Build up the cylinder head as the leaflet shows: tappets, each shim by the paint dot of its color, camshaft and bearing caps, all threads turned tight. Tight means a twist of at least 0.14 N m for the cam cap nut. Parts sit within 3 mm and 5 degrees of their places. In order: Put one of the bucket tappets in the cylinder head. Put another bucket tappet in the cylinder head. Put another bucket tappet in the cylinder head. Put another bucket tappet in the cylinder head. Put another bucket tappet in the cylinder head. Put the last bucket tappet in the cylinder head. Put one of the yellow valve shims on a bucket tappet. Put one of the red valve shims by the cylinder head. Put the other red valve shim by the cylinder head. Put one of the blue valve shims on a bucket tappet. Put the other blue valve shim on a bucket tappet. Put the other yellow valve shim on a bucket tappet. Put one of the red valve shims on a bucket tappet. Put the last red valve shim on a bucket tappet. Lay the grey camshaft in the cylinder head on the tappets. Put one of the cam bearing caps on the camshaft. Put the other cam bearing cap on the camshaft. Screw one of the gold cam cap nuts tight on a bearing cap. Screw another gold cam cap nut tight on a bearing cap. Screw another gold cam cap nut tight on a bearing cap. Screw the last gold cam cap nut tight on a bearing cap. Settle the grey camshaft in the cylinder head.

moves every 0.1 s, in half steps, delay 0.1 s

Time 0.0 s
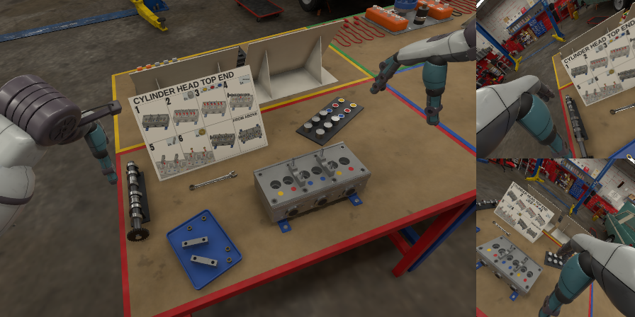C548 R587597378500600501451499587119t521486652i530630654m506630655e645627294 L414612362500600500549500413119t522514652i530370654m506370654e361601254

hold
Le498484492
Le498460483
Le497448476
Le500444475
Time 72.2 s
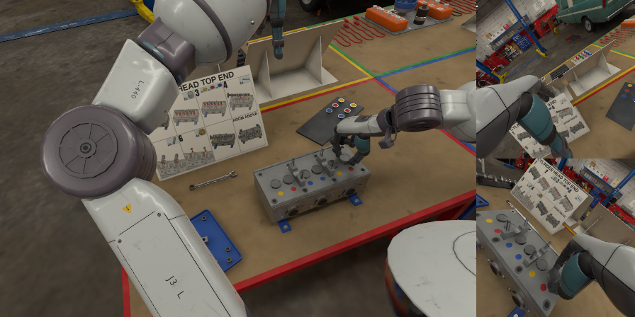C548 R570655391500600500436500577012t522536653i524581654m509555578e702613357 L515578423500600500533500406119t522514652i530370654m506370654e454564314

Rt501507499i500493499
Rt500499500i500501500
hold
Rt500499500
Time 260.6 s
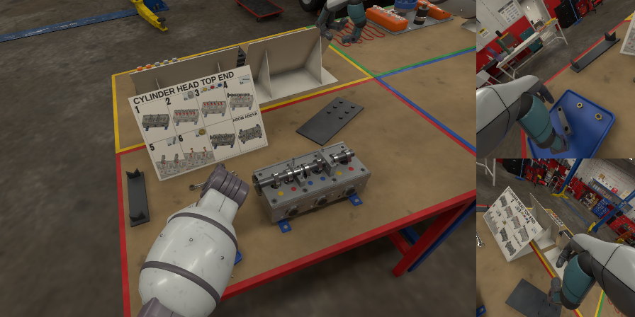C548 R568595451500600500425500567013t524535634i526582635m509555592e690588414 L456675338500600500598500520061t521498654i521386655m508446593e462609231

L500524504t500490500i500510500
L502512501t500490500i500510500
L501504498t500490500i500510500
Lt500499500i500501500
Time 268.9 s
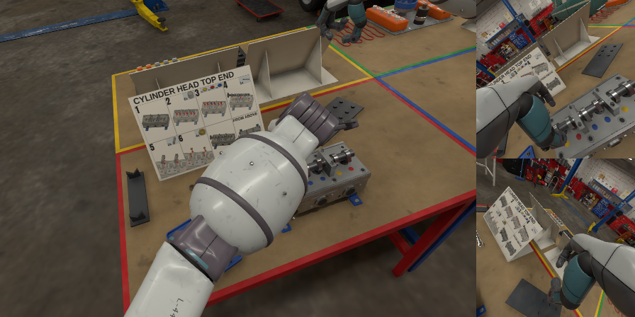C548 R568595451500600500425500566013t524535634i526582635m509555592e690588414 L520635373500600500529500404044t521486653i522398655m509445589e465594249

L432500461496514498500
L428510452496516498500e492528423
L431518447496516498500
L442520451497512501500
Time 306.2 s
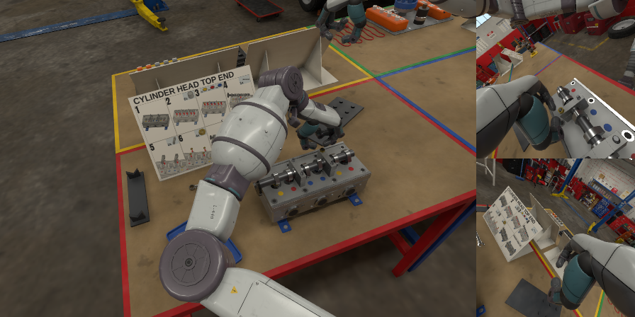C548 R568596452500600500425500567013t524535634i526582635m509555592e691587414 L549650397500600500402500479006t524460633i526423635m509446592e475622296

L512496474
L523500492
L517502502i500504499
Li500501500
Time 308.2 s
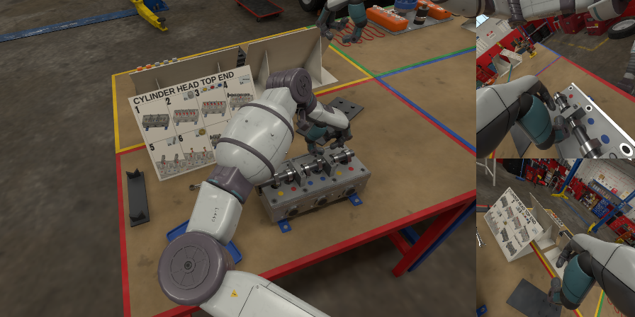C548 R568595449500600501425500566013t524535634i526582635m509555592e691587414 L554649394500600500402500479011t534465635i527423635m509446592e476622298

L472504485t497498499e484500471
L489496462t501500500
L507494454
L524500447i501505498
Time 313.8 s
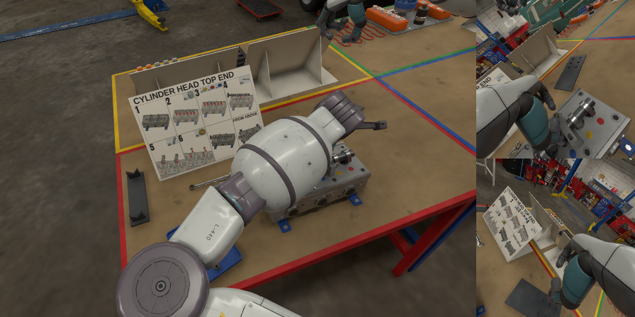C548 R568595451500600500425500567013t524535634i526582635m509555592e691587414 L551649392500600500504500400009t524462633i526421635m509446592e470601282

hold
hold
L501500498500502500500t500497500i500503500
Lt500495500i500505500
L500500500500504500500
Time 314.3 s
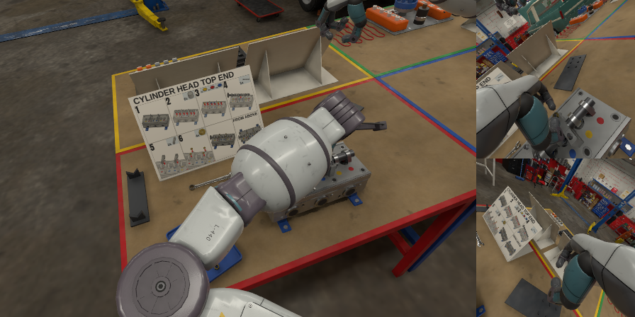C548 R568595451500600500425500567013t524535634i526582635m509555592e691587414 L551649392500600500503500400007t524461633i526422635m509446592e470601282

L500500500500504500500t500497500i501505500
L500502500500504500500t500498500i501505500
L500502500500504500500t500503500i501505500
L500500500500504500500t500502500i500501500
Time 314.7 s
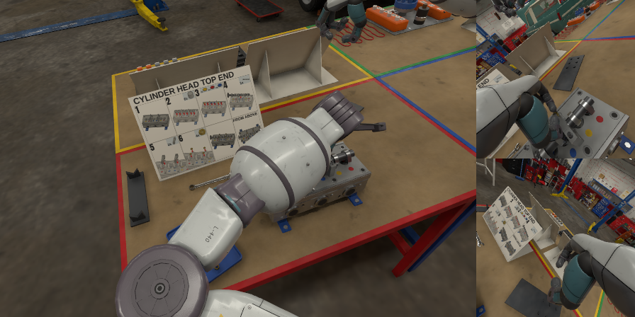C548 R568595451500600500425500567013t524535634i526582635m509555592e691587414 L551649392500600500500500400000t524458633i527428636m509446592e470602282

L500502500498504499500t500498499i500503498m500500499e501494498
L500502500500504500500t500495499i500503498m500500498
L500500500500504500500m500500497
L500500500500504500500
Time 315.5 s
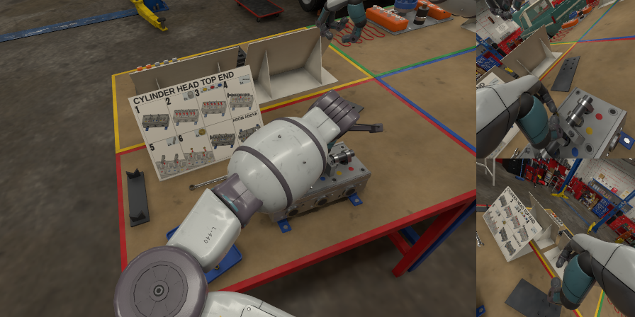C548 R568595451500600500425500567013t524535634i526582635m509555592e691587414 L551649392500600500494500400000t524458633i527429635m509446589e470601281

L500502500500504500500
L500502500500504500500
L500502500500504500500
L500502500500504500500
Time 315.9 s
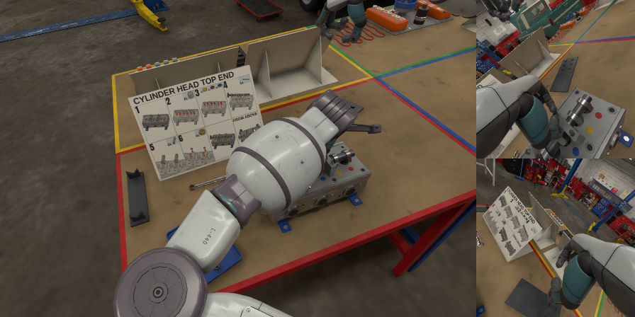C548 R568595451500600500425500567013t524535634i526582635m509555592e691587414 L551649392500600500491500400000t524457633i527429635m509446589e470602281

L500502500500504500500
L500502500500504500500
L500502500500504500500
L500502500500504500500
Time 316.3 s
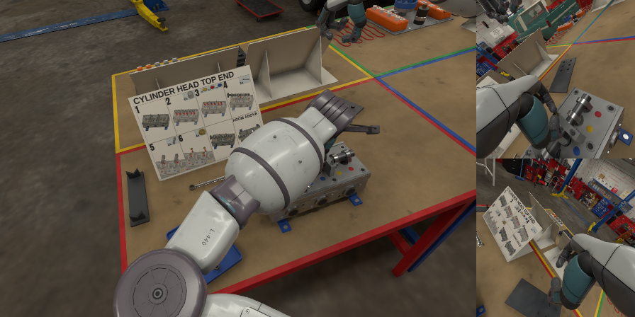C548 R568595451500600500425500567013t524535634i526582635m509555592e691587414 L551649392500600500488500401000t524457633i527429635m509446589e469602280

L500502500500504500500
L500502500500504500500
L500502500500504500500
L500502500500504500500
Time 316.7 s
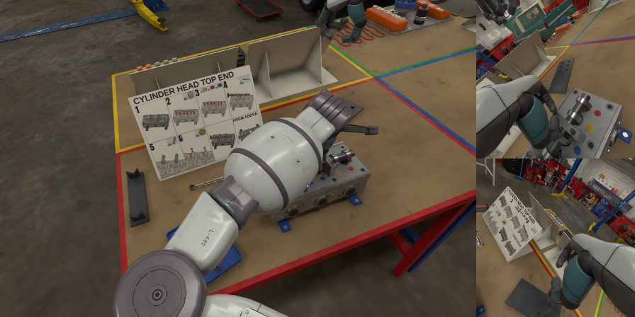C548 R568595451500600500425500567013t524535634i526582635m509555592e691587414 L551649392500600500485500401000t524457633i527429635m509446589e469603280

L500502500500504500500
L500502500500504500500
L500502500500504500500
L500502500500504500500
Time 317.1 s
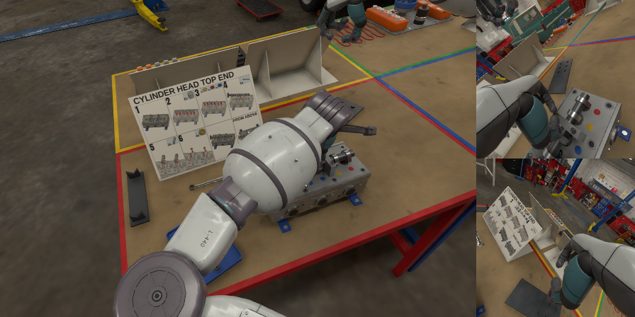C548 R568595451500600500425500567013t524535634i526582635m509555592e691587414 L551649392500600500482500402000t524457633i527429635m509446589e469604280

L500502500500504500500
L499502502500504500500
L499502502500506500500
hold
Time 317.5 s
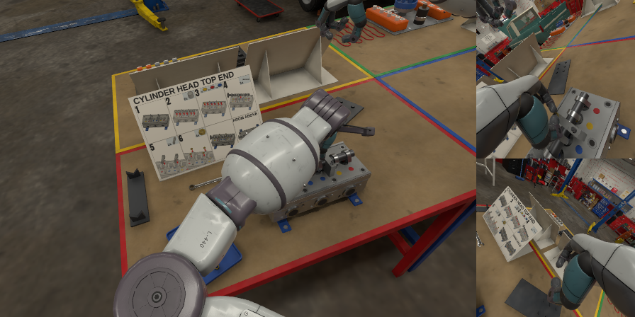C548 R568595451500600500425500567013t524535634i526582635m509555592e691587414 L551649392500600500479500402000t524457633i527429635m509446589e469604280

L500502500500504500500
L500502500500504500500
L499502502500504500500
hold
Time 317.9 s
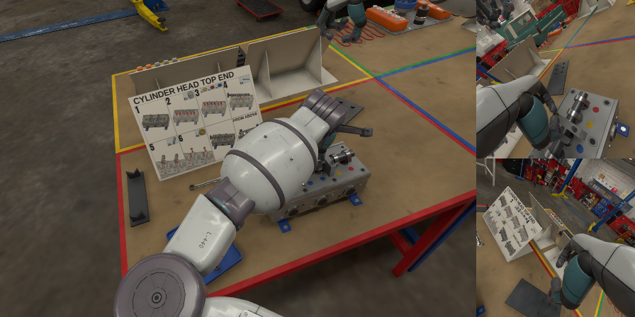C548 R568595451500600500425500567013t524535634i526582635m509555592e691587414 L551649392500600500475500403000t524457633i527429635m509446589e469605280

hold
hold
L497502501500498500500t500498499i500502499
L497502501500496500500t500499500i500500501
L497502501500494500500t500501500i500499500
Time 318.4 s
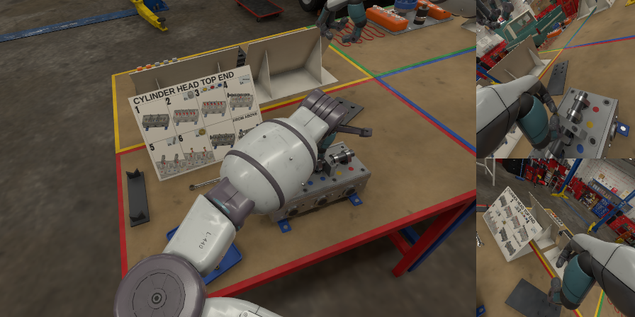C548 R568595451500600500425500567013t524535634i526582635m509555592e691587414 L551649392500600500475500403000t524458633i527429635m509446589e469605280

hold
L500502500500506500500t500502500i500498500
L500500500500518500500t500502500i500498500e497506496
L499498502501522498500t500504500i499496500
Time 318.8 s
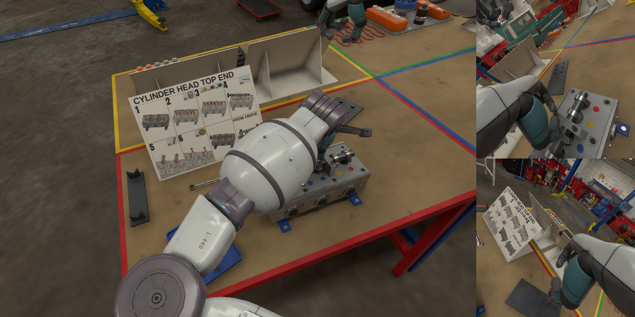C548 R568595451500600500425500567013t524535634i526582635m509555592e691587414 L551649392500600500473500404002t524459633i527427635m509446589e469605280

L499496502501524498500t500502500i499496500
L502498501500530500500m500500502
L502500501500534500500m500500503e501514507
L501502503498534499500m500500503
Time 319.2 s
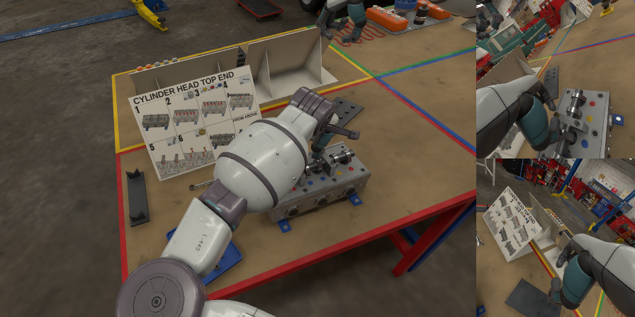C548 R568595451500600500425500567013t524535634i526582635m509555592e691587414 L551649392500600500454500411006t524461633i526423635m509446590e468608280

L499500502498536499500m500500502
L500502500500536500500
L502500501501536498500m500500501
L502500501498536499500e506516519
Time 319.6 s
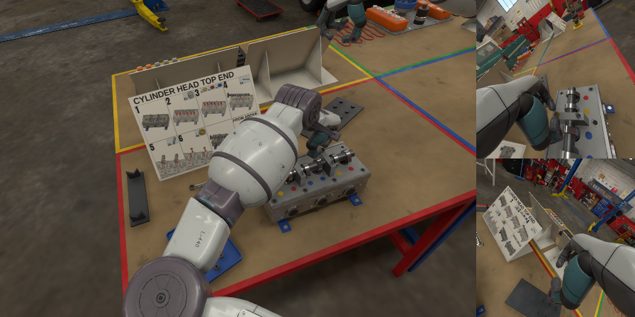C548 R568595451500600500425500567013t524535634i526582635m509555592e691587414 L551649393500600501429500430007t524461633i526423635m509446592e469614283

L502500501498536499500
L502500501500534500500
L502502501500534500500
L502500501499536502500
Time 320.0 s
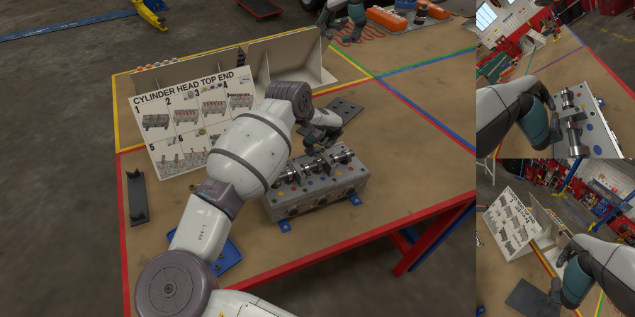C548 R568595451500600500425500567013t524535634i526582635m509555592e691587414 L551649393500600501415501448007t524461633i526423635m509446593e470617287

L502502501497536501500
L504504502498536499500e516510534
L500506500500532500500
L484504496499520502500
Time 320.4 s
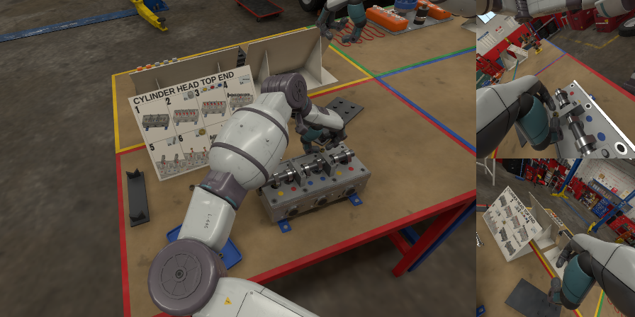C548 R568596451500600500425500567013t524535634i526582635m509555592e691587414 L552649393500600501403500476007t524461633i526423635m509446593e473621294

L472502489
L485500478
L503502470
L526502482i501507498e500496500
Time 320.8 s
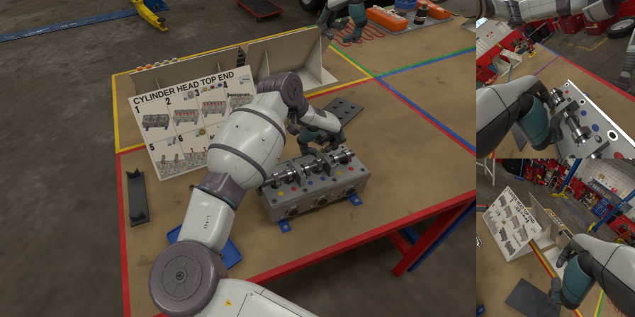C548 R569595451500600500425500567013t524535634i526582635m509555592e691587414 L550649389500600500402500479009t524461633i525417637m509446593e472622292

L539502503i501508497e510490519
L531500523i501504498
L513500534i500500499
L497502539i500498501
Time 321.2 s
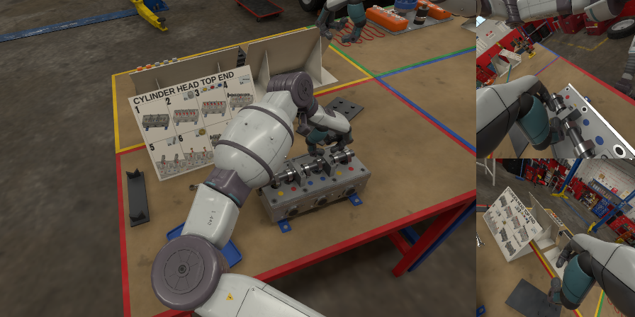C548 R568595451500600500425500567013t524535634i526582635m509555592e691587414 L555649392499600500402499479009t529464634i527425634m509446593e474621296

L485504540t495496499
L471504525t494493498
L459502501e491500484
L468498476t500499500e484498471
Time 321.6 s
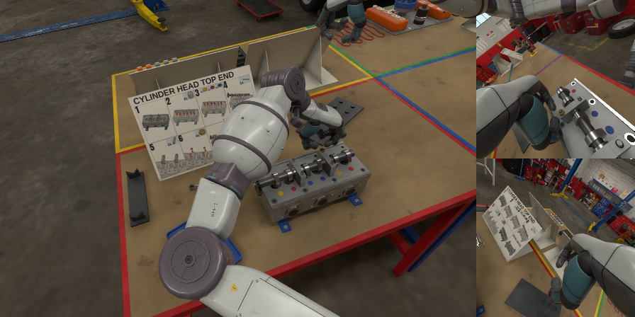C548 R568596452500600500426500567013t524535634i526582635m509555592e691587414 L549650397500600499402500479005t523460633i527423635m509446593e475621298

L487498461t501501500e483500468
L506500455e483502468
L524502447i501505498e486504475
L545502450i501507497e497502494
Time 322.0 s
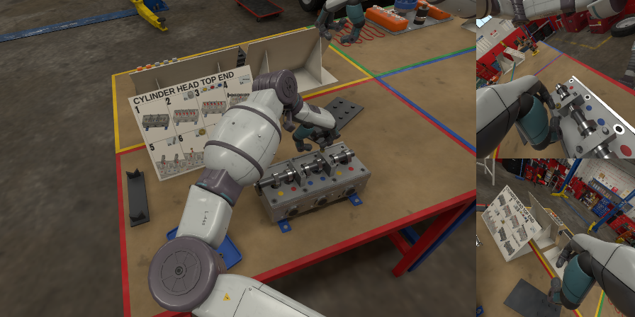C548 R568597454500600500426500567013t524535634i526582635m509555592e691587414 L547649395500600501403500475009t524461633i525417637m509446593e473621293

R505486482 L504490484502500501500t500501500i501506497 B500500500
L499488481i501504497
hold
L507500490500504500500i500500499
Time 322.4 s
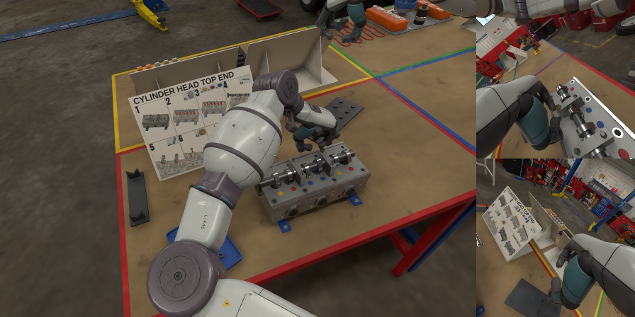C548 R568595451500600500425500567013t524535634i526582635m509555592e691587414 L546648394500600502404500473007t524461633i526422636m509446593e472621293

hold
hold
L505498491i500499500
R501496494 L506498494i500499500
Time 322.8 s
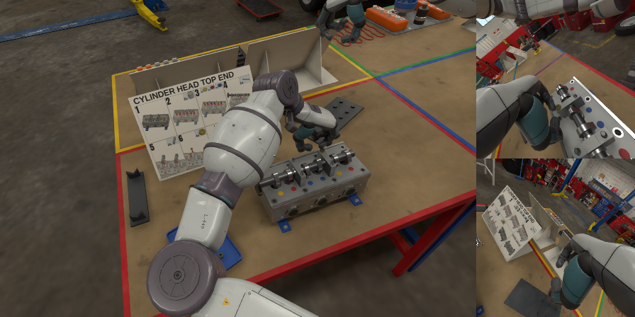C548 R568596452500600500426500567013t524535634i526582635m509555592e691587414 L547648394500600502404501473007t524461633i526423635m509446593e472621293

L505498496
L504498497i500499500
L503500499
L503498499i500499500
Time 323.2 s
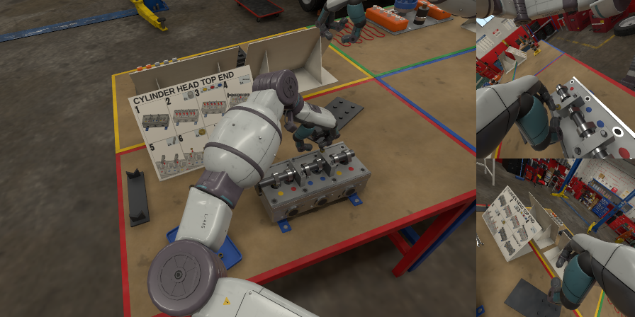C548 R568596452500600500426500567013t524535634i526582635m509555592e691587414 L547648394500600502403500474007t524461633i526423635m509446593e472621293

L498494499
L496488498i500499500
L498484499
L500484500
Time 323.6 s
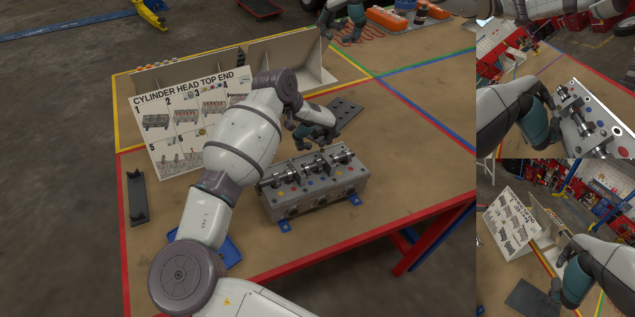C548 R568596452500600500426500567013t524535634i526582635m509555592e691587414 L546646394500600502403500474007t524461633i526422635m509446593e473621293

L499484502
L499486502e503486504
L500492500
L501496498
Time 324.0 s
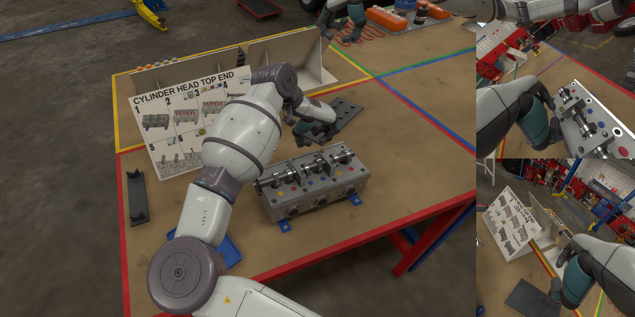C548 R568596452500600500426500567013t524535634i526582635m509555592e691587414 L546643394500600502403500474008t524462633i526421635m509446593e473618294

hold
hold
L502502501500486500500
L503502499500470500500
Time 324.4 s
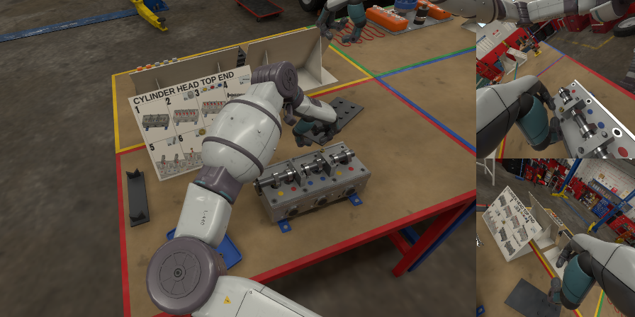C548 R568596452500600500426500567013t524535634i526582635m509555592e691587414 L546643394500600501404500470008t524462633i526421635m509446593e472618293

L504502497500464500500
L505502496501464498500e488482471
L505502496501466498500
L502500496500464500500
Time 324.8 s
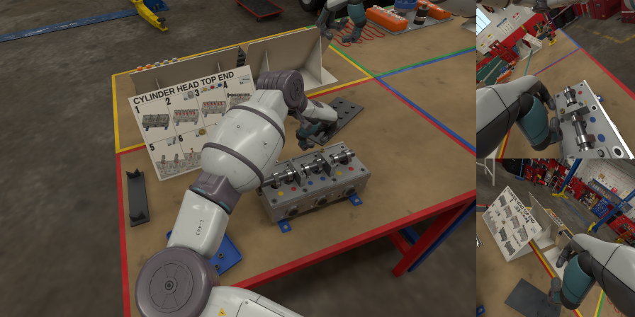C548 R568596452500600500426500567013t524535634i526582635m509555592e691587414 L547644394500600501414500449008t524462633i526421635m509446593e470616288

L503502499500464500500
L503502499501466498500
L504502497501466498500e493478476
L505502496500464500500
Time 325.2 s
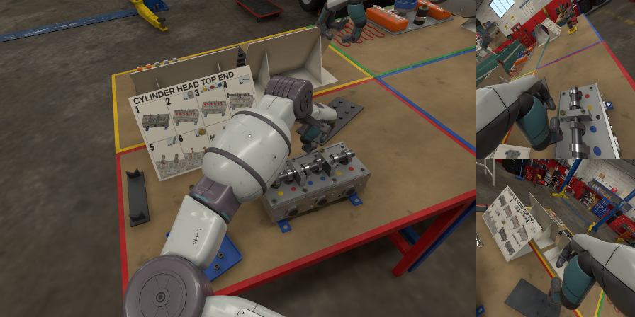C548 R568596452500600500426500567013t524535634i526582635m509555592e691587414 L548644393500600500433500425008t524462633i526421635m509446593e468611282

L504502497502464501500
L505500498502466501500
L505502498500466500500e502472492
L504502497500464500500
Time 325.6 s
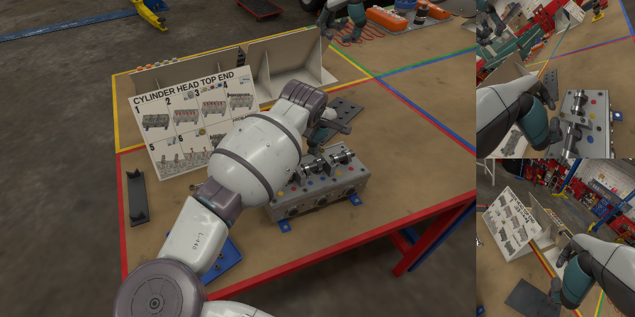C548 R568596452500600500426500567013t524535634i526582635m509555592e691587414 L549644393500600500453500412008t524462633i526421635m509446593e468607279

L504502497500464500500
L504502497500466500500
L504502497500466500500
L505502498500464500500e508474507
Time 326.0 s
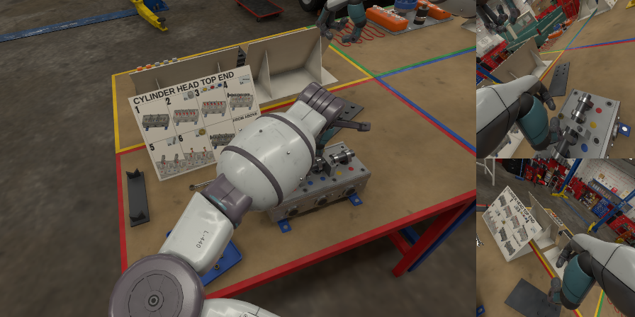C548 R568596452500600500426500567013t524535634i526582635m509555592e691587414 L549645392500600500478500402008t524462633i526421635m509446593e469602279

L505502498500464500500
L504502497499468502500
L501502498501480503500
hold
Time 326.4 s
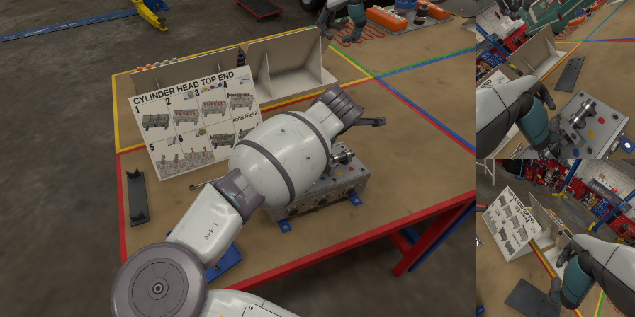C548 R568596452500600500426500567013t524535634i526582635m509555592e691587414 L550646392500600500504500400008t524462633i526421635m509446593e471597281

L500508500500500500500
L500514500
L500514500
L500512500
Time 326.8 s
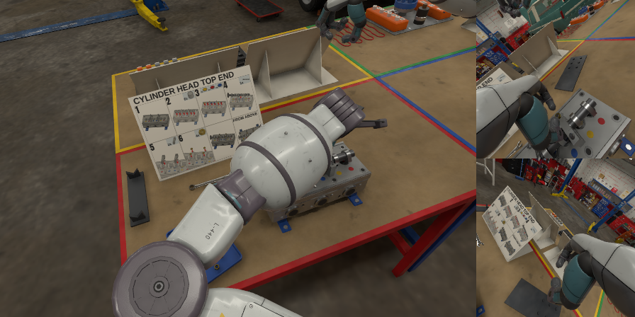C548 R568596452500600500426500567013t524535634i526582635m509555592e691587414 L550647392500600500504500400008t524462633i526421635m509446593e471598281

L500510500
L500506500e504494502
L500504500
hold
